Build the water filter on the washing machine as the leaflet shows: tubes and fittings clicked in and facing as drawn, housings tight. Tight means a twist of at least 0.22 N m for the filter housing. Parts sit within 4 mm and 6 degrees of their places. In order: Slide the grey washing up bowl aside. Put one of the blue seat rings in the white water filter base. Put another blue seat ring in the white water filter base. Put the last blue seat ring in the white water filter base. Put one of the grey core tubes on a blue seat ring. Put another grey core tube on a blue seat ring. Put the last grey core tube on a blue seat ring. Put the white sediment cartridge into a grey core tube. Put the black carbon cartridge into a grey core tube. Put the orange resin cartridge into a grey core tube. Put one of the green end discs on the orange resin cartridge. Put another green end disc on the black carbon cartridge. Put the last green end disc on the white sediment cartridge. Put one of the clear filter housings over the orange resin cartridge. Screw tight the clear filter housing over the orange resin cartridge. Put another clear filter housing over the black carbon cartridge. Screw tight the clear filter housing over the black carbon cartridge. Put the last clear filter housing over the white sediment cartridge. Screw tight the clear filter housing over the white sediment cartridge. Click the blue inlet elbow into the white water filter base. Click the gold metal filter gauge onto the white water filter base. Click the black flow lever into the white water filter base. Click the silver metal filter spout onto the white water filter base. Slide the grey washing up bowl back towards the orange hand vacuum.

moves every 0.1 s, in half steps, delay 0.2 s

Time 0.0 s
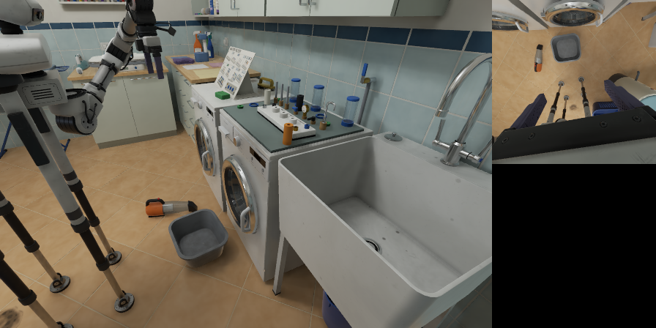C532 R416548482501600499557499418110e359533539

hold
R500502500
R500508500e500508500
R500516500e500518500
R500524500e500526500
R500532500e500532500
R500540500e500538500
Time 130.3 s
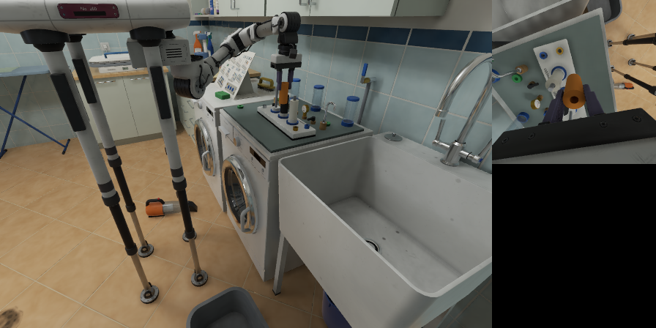C532 R539562501500600499406500465035e488526573

R494472602501486503500e441506534
R496482597499486502500e446510531
R497490589500488500500e452512527
R500496577503490499500e455502518
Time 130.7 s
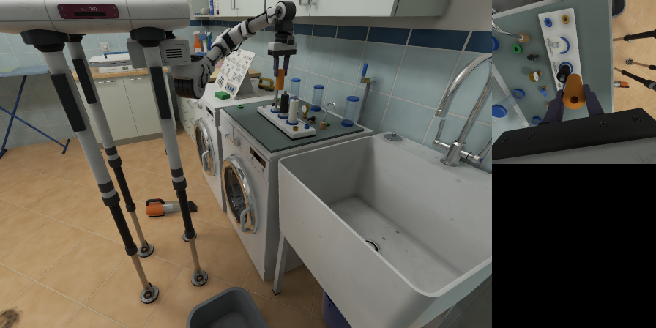C532 R537555523500600499411499455035e474528580

R501502562502492501500e454484509
R501506543500494500500e464484504
R502508530500496500500e479496505
hold
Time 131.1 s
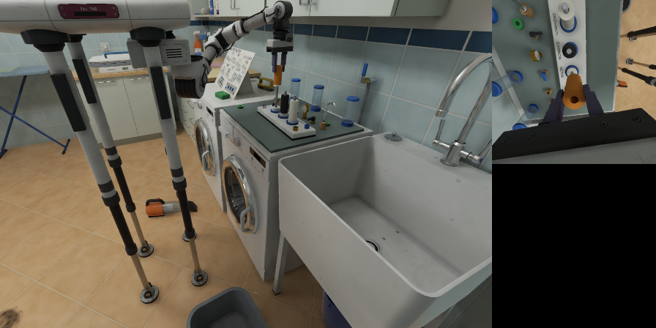C532 R537556536500600499414499449035e465527583

R500502504
hold
hold
hold
hold
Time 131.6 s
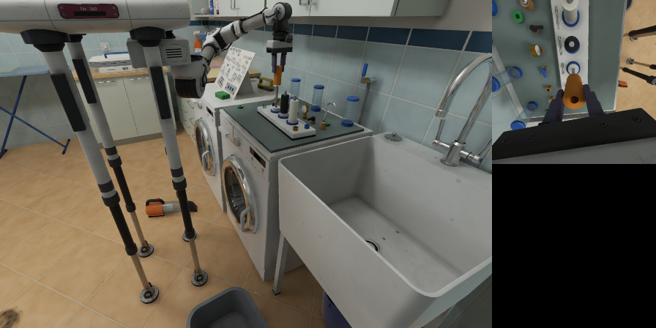C532 R538557539500600500414500449035e464527583

R501504498501500498500
R501506498
R500506500
R500508500
R500510500
R500510500
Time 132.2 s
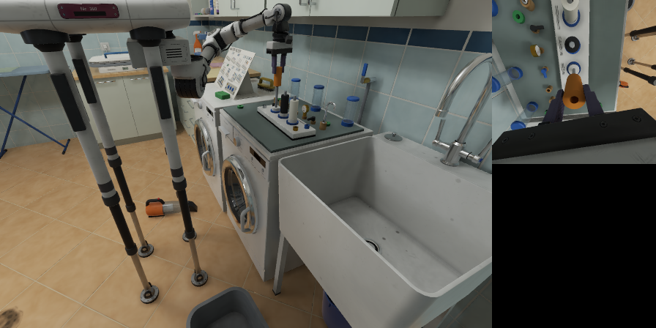C532 R538558538501600500414500449035e464528584

R500510500
R500508500
R500508500
R500506500
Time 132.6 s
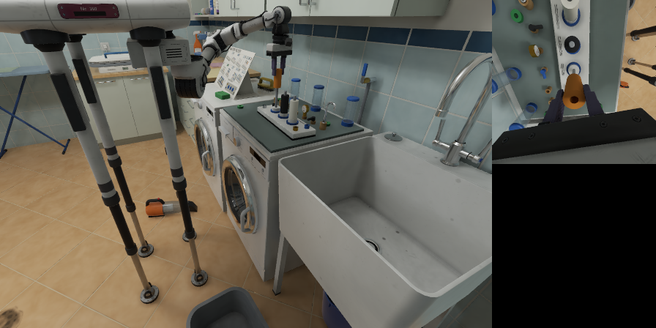C532 R538560538500600500414500449035e464529584

hold
R500500500
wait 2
R500520500
R500544500
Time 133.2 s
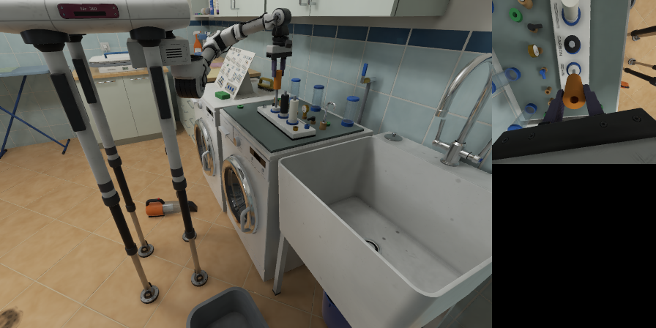C532 R538561538500600500414500449035e464529585

R500562500e494526511
R500572500e494528511
R500568500e496532511
R500558500e498532510
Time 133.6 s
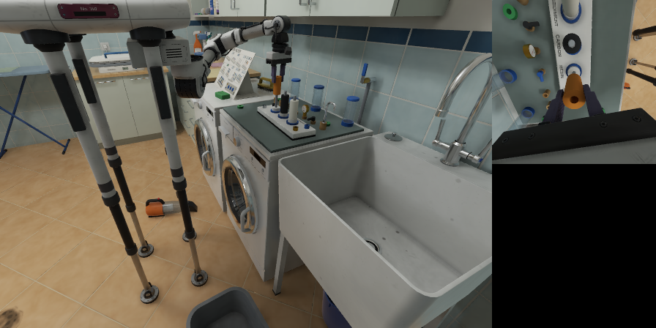C532 R538572538500600500414500449035e463535587

R498544499e497522508
R500528500e499512504
R500514500e499506502
R500504500
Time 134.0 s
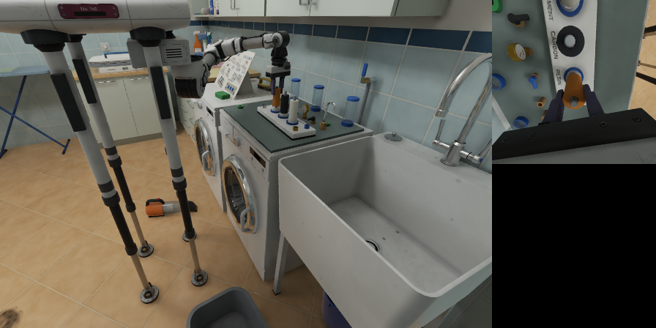C532 R538583538500600500414500449035e463540588

hold
hold
R500502500500500500515
hold
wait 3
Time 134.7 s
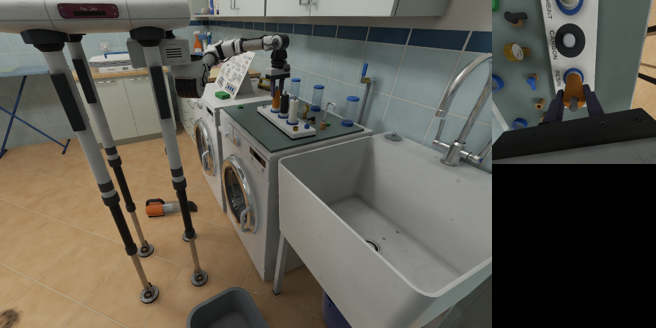C532 R538584538500600500414500448035e463540588

hold
hold
hold
R500490500
R500474500
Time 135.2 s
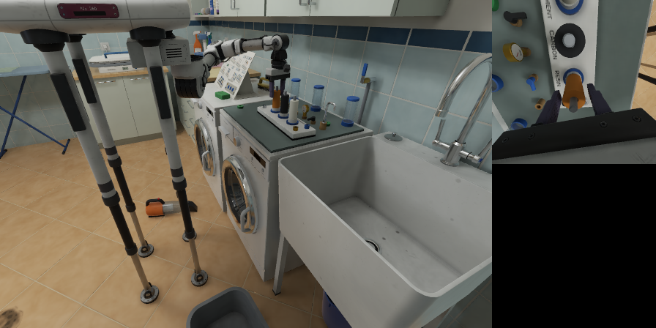C532 R538584538500600500414500449050e463540588

R500460500499500502500
R500450500
R499454502e498474493
R495466502500498500500
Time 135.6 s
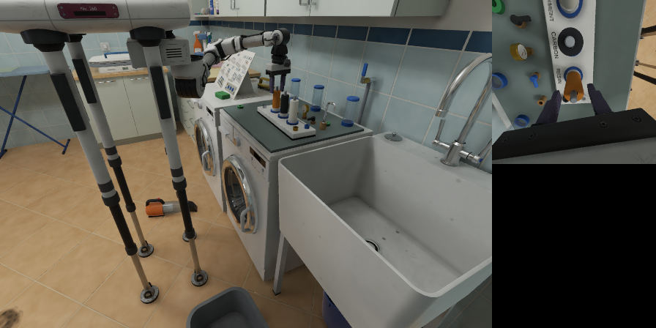C532 R538576538500600500414500448050e464537587

R488484510500494500500
R475500521500492500500
R460514534500488500500
R445524546500482500500e425518517
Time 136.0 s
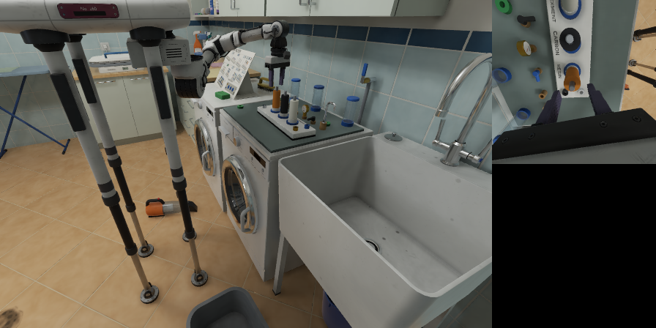C532 R535572541500600500416500445050e460535588

R435532555500478500500e407516515
R427534559500476500500e390492502
R425536560500476500500e389492495
R427538560500476500500e396512494
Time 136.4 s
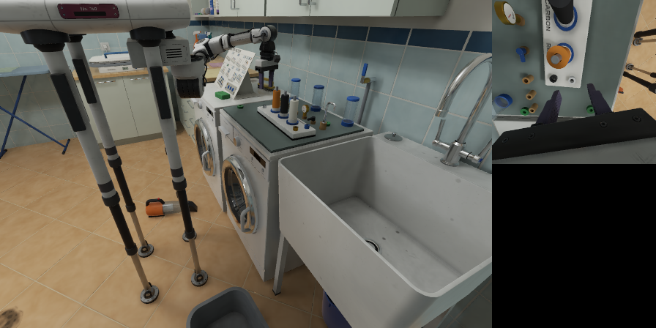C532 R521579552500600500426500433050e440537590

R429544561499478502500e405530493
R431548560499478502500e412536489
R436550553500478500500e414536485
R442548547502480501500e425530483
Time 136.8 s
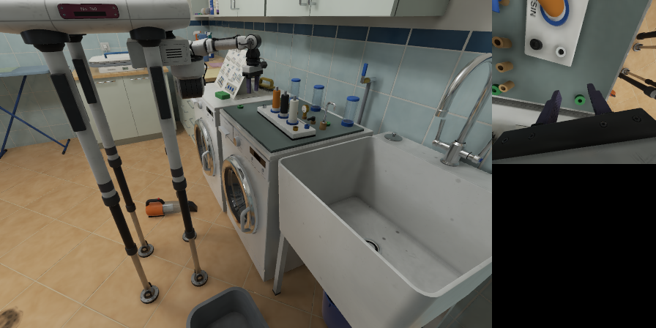C532 R505588566500600499439499421050e418542588

R451546540502484501500e442528483
R462542533500488500500e454528485
R473536522500492500500e468520488
R484530513500494500500
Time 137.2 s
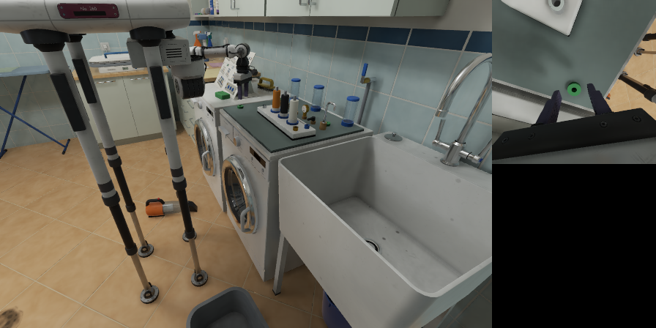C532 R495598575500600500449500414050e405549585

R493520506
R497510501
hold
hold
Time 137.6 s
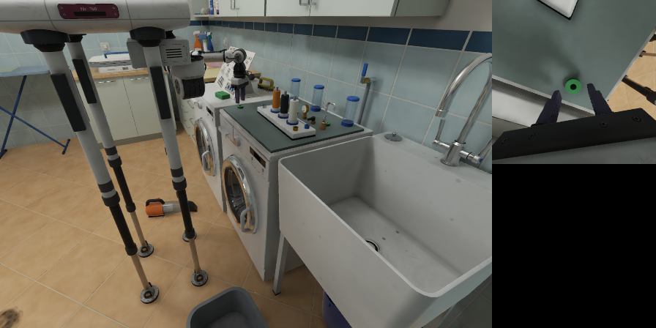C532 R492603577500600500451500413050e402551584

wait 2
R499518502
R499538504501502503500
R499540504
R499528502500500500500
